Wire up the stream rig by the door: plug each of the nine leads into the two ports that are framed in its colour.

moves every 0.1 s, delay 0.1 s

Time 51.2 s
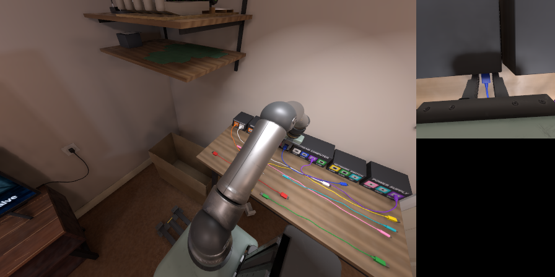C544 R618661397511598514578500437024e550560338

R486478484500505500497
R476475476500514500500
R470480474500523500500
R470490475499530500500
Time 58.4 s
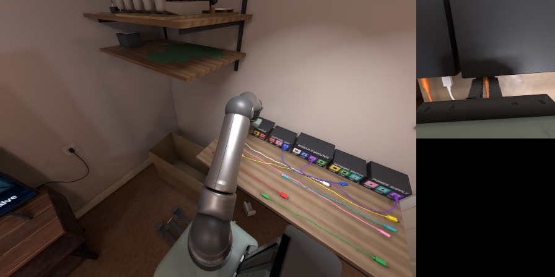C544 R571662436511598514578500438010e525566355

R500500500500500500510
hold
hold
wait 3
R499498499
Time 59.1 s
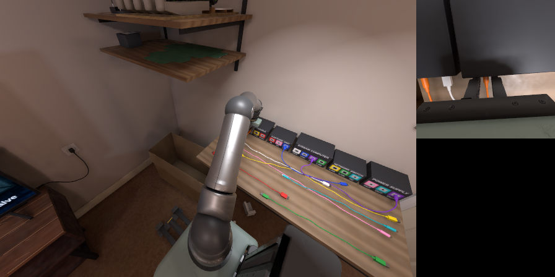C544 R571662436511598514578500438020e525566355

R496490494
R491482488500499500505
R486477479500491500500
R483477471500481500500
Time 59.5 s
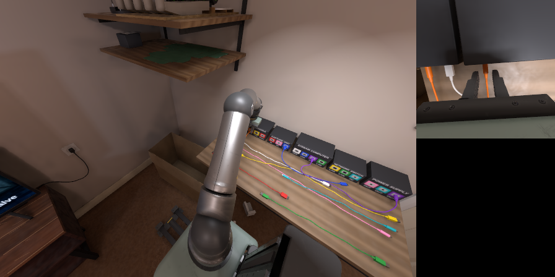C544 R566654428510598515584500446025e522557350

R484483469500473500500e506467468
R485492472499468500500e512475471
R488498474499466500500
R489500475500466500500
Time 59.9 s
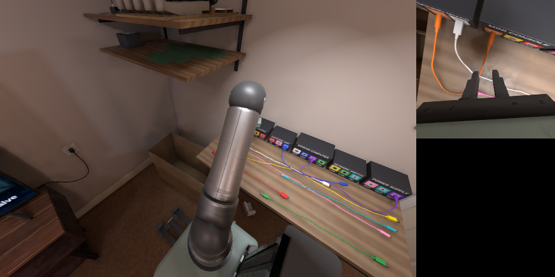C544 R560650416502598518600500492025e526545337

R489500476500466500500
R490500477499465500500
R490501477499465500500
R490502477500466500500
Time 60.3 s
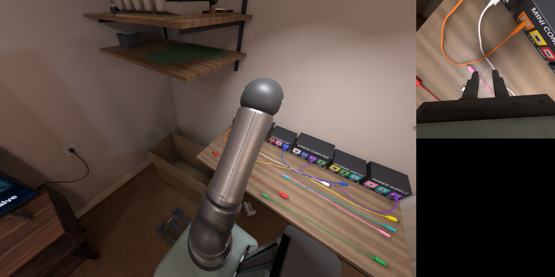C544 R555651406493598516590500544025e532541328

R489504475500466500500
R488508474499466500500
R488511475499469500500
R489513476500474500500
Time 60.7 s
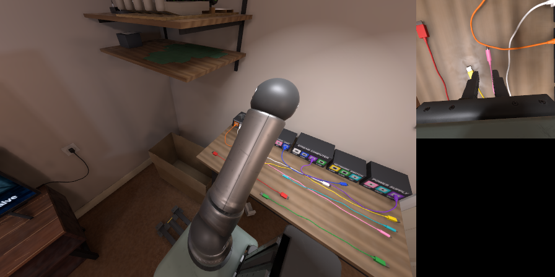C544 R550654394486599510559500581025e536539322

R491513479500483501500
R494510485500493501500
R497506492500498500500
hold
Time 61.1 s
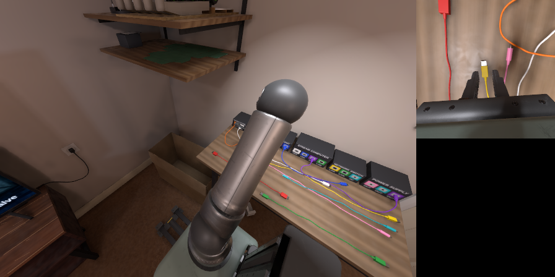C544 R548658389485598509549499587025e538538320

hold
hold
R501513500
R502525499499500500500
R502527499
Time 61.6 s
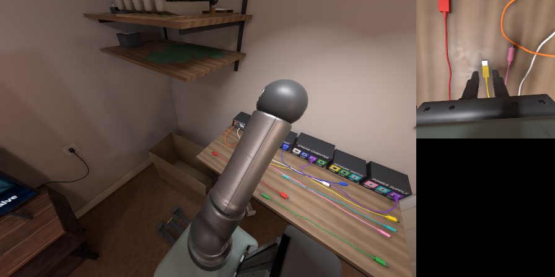C544 R548664389485598508549500587025e540541323

R501521499
R500512499
R500504500500500500476
hold
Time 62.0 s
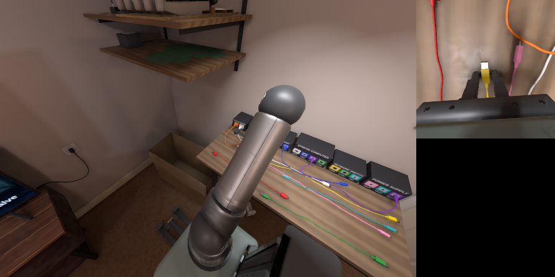C544 R549669388485598508549500587023e542544326

hold
hold
R500500501
R502491504500502500500
R505481508500505500500
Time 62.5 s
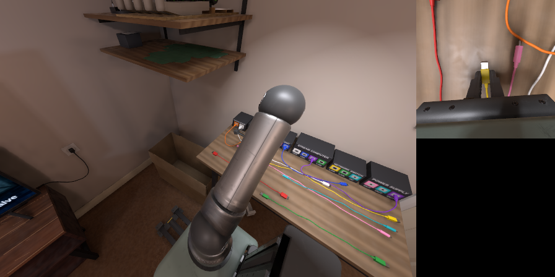C544 R549668389485598508550500587014e541543325

R509474511500515500500
R512473515500526500500
R513479518500532500500
R515487520500533500500
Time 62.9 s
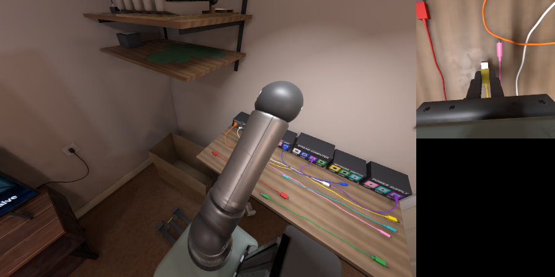C544 R554657396489598513577500564014e536540324

R515494520500533500500
R515498519501533500500
R515500519501533499500
R515500520500533499500
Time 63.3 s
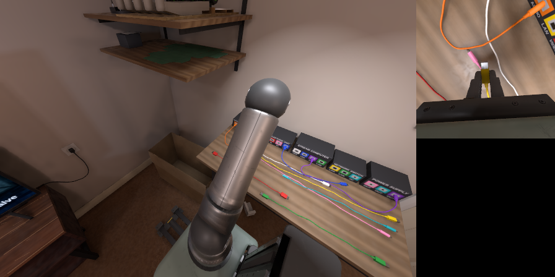C544 R561656404497598517598500518014e531542330

R514500520500533500500
R515501520500533500500
R517501521500534500500
R517503523500533500500
